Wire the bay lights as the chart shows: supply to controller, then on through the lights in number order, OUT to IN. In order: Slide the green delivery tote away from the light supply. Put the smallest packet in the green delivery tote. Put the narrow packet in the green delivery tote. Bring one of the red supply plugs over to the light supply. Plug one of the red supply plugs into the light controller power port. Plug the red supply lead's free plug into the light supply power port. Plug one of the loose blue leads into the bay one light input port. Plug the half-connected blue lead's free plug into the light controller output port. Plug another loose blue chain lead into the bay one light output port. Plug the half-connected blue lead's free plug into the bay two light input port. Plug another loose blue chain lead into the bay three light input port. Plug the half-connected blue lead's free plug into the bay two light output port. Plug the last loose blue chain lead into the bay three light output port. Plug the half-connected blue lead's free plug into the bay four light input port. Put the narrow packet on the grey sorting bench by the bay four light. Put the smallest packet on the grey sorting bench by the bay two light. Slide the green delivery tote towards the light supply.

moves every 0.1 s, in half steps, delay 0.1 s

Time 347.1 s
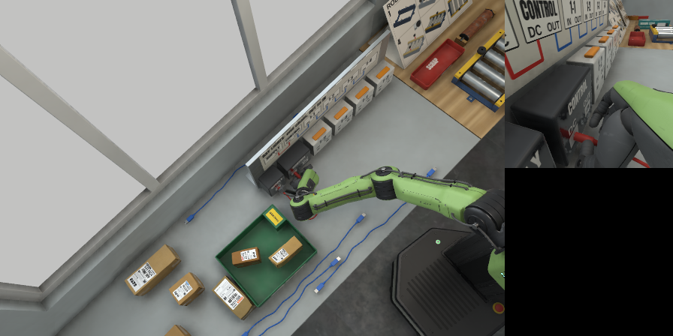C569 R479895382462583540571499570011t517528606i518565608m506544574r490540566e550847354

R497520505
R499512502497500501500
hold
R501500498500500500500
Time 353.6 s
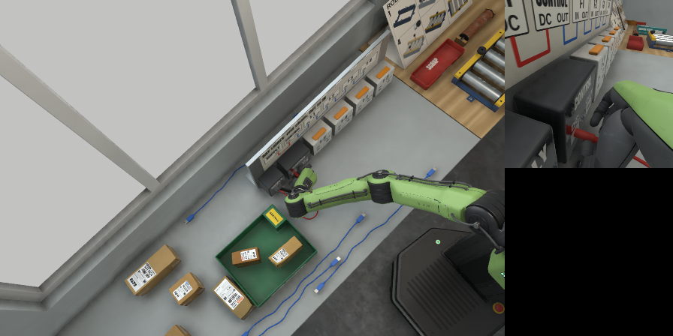C569 R479893382468586539569494572013t518528606i517567608m506544575r490540566e549845354

R512460491516484512500
R514464492518480517500m500500499
R514466492515478521500
R517466487515476521500
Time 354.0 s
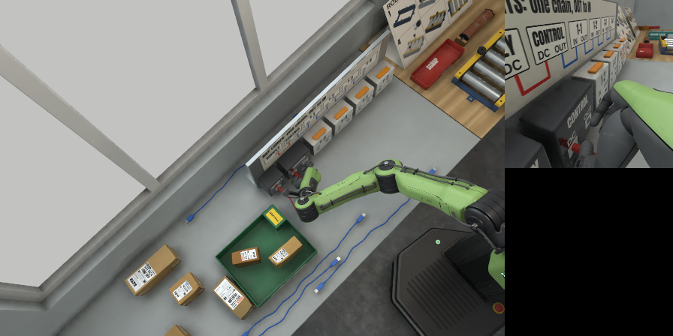C569 R481885380453577543560493579013t518528606i517567608m506544574r490540566e556845364

R522464483515474518500
R527464479514472515500
R528464477513470513500
R527462479514470508500
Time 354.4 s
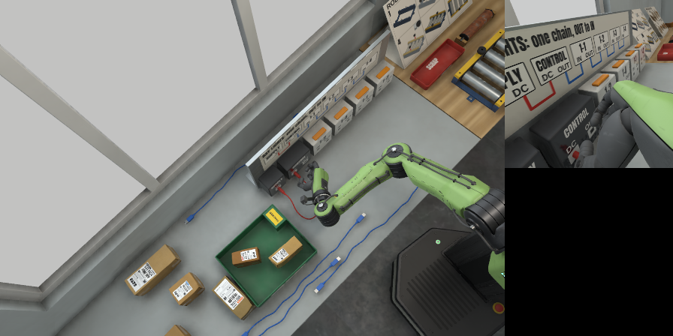C569 R485877376436566539544490589013t518528606i517567608m506543574r490540566e563839375

R523464481514472504500
R516468484513476501500
R512474488513480498500
R507480492511486497500
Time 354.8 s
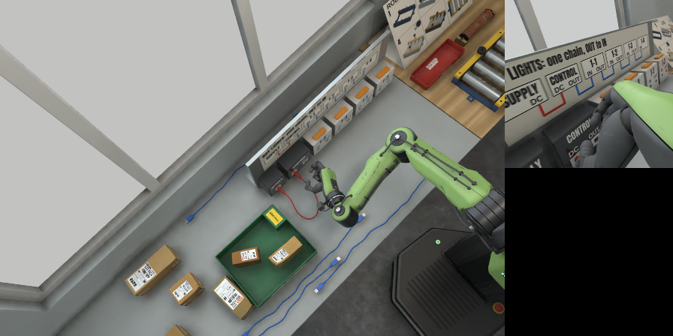C569 R489870372429562533528481594013t518528606i517567608m506543574r490540566e565829382

R505488496507492500500
R502494497503496499500
hold
R500500500
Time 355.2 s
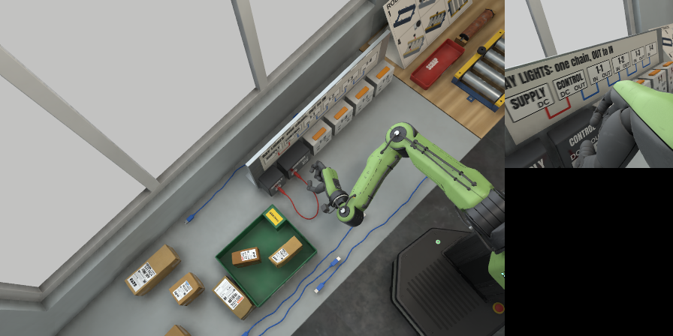C569 R489868372428561532524478595013t518528606i517567608m506543574r490540566e564826384

hold
Rt500499501i500501502
Rt500493509i498508511
Rt500480517i497523517
Rt499469516i498530513
Rt500471507i500524504
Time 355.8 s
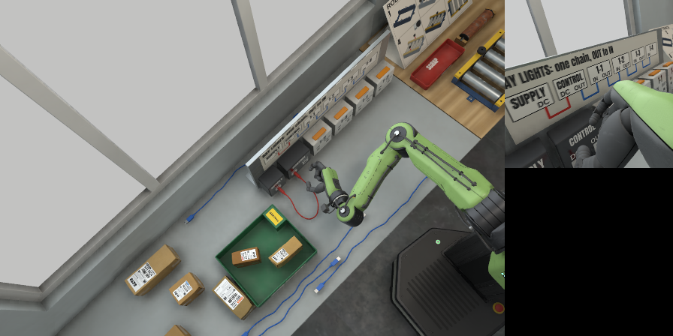C569 R489868372428561532524478595036t518514620i514585624m506543574r490540566e564827384

Rt498481500i501513499
Rt498491498i501506498
hold
hold
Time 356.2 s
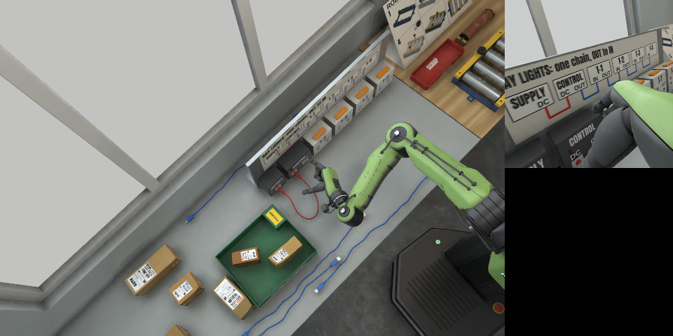C569 R489868372428561532524478595070t515489623i515603624m506543574r490540566e564827384

R478500494498496496500t500509501i500494500
R453500488496490491500t500511501i500489500
R428500480495484485500t500514501i500489500
R412502476492480481500t500512500i500488500
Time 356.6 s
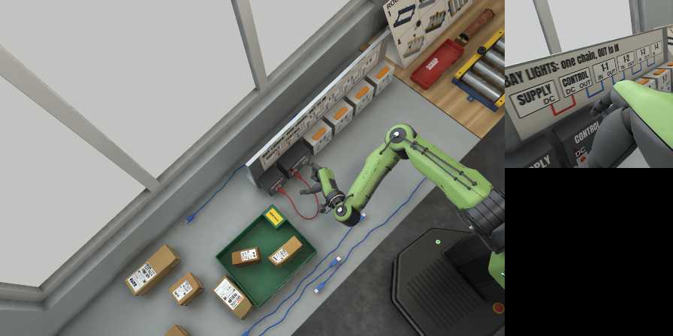C569 R483868370429565528519479596055t515498624i515593625m506543574r490540566e563830381

R404500470491478480500t500512500i500487500
R405498469491476483500t500512500i500488500
R406496467491474483500t500511500i500488500
R408496466494474483500t500510500i500488500
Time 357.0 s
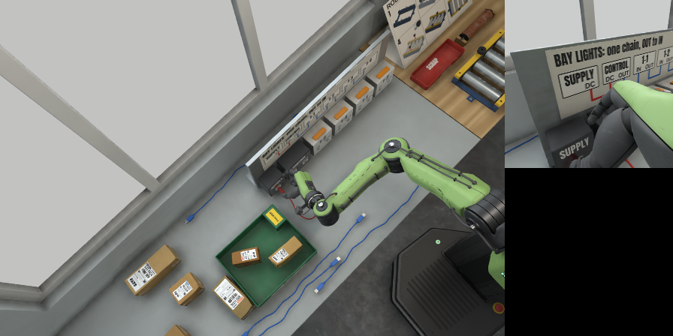C569 R464869364435575513501484599033t515513625i515578625m506543574r490540566e556838370

R408494464494472483500t500509500i500493500
R410494460495470485500t500509500i500495500
R411492458495470485500t500502499i500495499
R414492456497470486500t501514496i502481495m500500498r500500498
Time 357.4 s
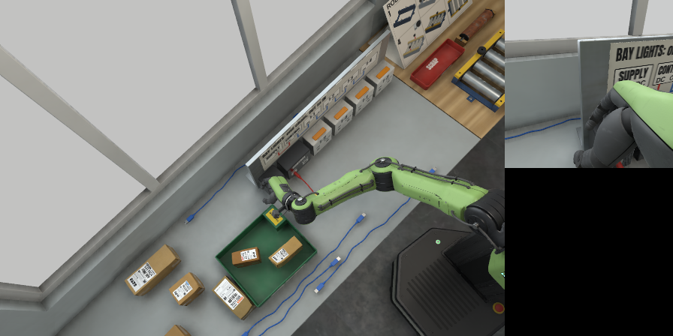C569 R446868356444583498480489597017t515524625i515568626m506543574r490540566e546841355

R425492458497472489500t500502500i500498500m500500501r500500501
R438492463498474492500t501513497i501491497m500500499r500500499
R455492471499480495500t499496502i498509502m500500501r500500501
R470494480500486496500i499507502
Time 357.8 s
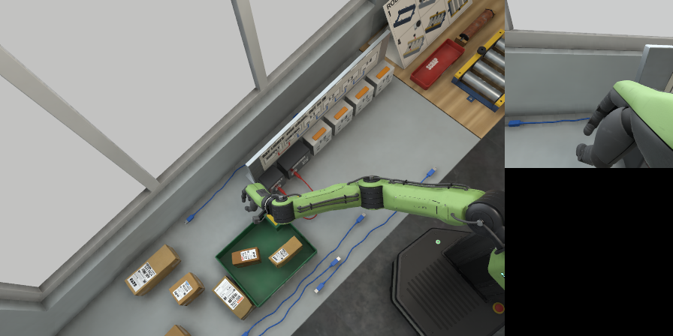C569 R431867348453587486461494592002t516534622i516557623m506543573r490540565e536836342

R486498489m500500501
R497498498500498500500
R500500500
hold
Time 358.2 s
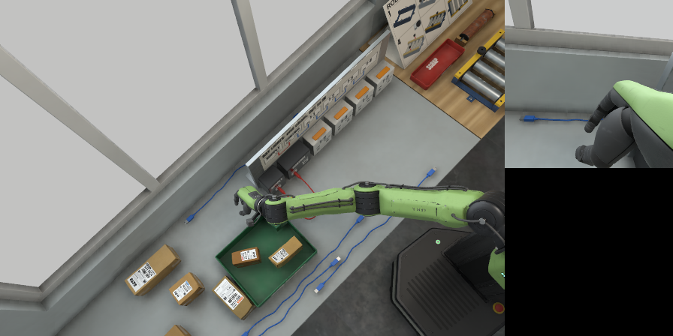C569 R428867346455588484457495590012t515527625i515565626m506543574r490540566e535835340

hold
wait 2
B503500502
B510500506
B522500512
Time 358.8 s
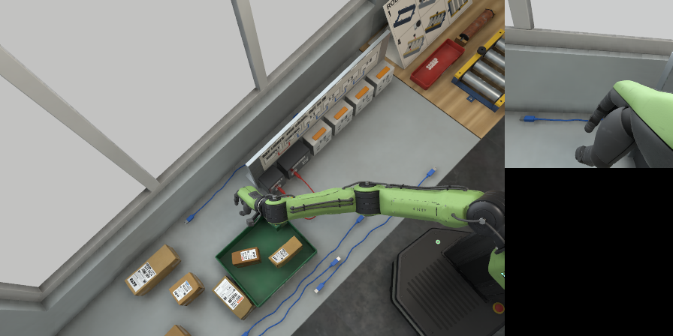C569 R428866345455588483457495590013t515527625i515565626m506543574r490540566e533835339

B534501519
B545501526
R497502493 B554501530
B561502533
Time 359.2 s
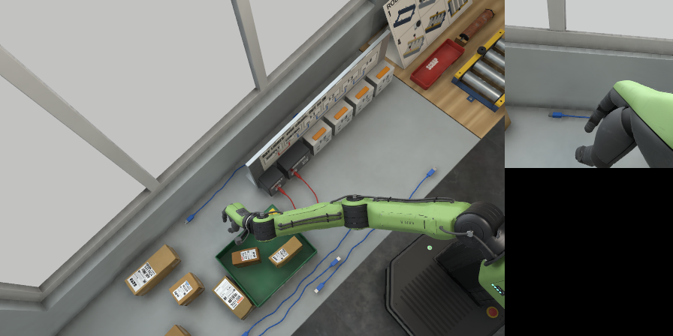C569 R413867323456588481452495587013t515527625i515566626m506543574r490540566e517835321

B566502537
B569502538
R499500497 B570502538
B569503539
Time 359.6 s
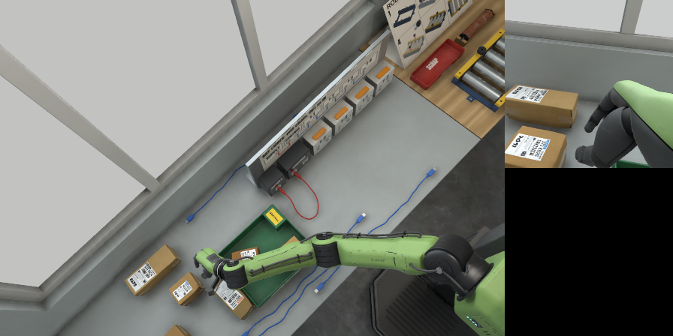C569 R390867282458588476443495582013t515527625i515566626m506543574r490540566e493835290

B565502537
B559502531
B551501527
B541501523
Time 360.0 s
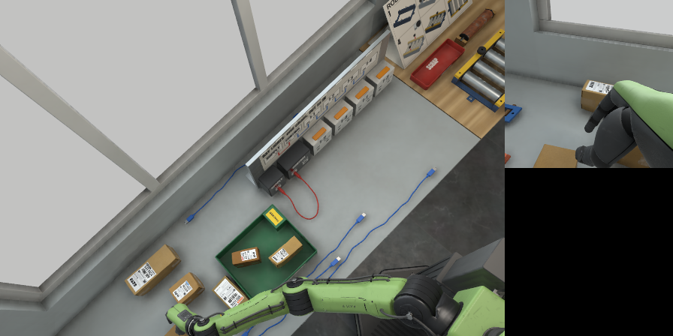C569 R372867239461588472435495576013t515527625i515566626m506543574r490540566e474835260

B531501517
R502496504 B519501511
R502498504 B507500501
B503500491
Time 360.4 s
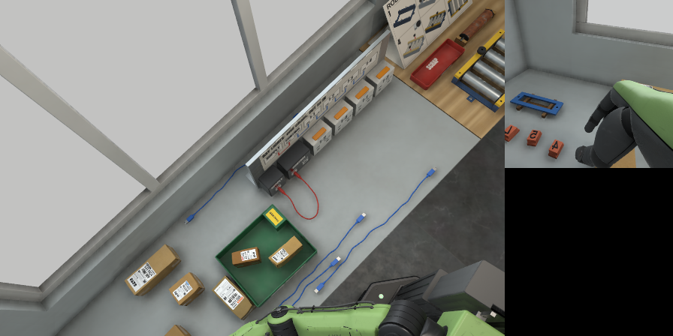C569 R365867220462588471432495573013t515527625i515566626m506543574r490540566e468835249

B504500479
R499498502 B508500465
R497502498 B511500452
B514500441
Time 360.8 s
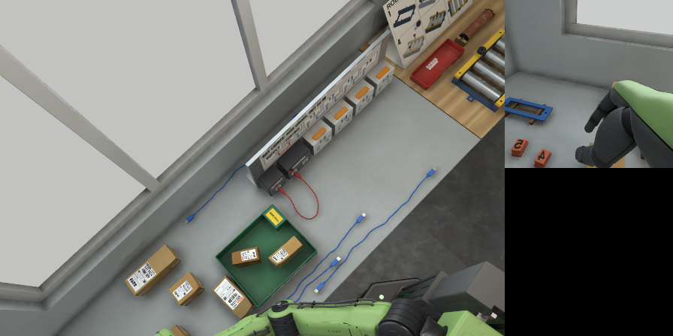C569 R364866235460588474437494577013t515527625i515566626m506543574r490540566e468835257

R500500504 B516499432
B517499425
B518499421
R500500500 B519499420
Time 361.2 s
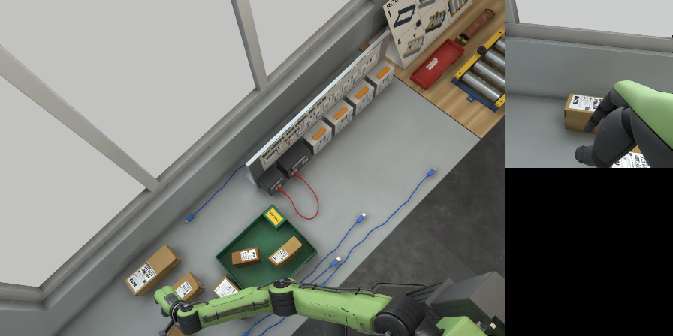C569 R363867275456588482453494588013t515527625i515566626m506543574r490540566e470835276

B519499420
B518499423
B517499428
B515499436
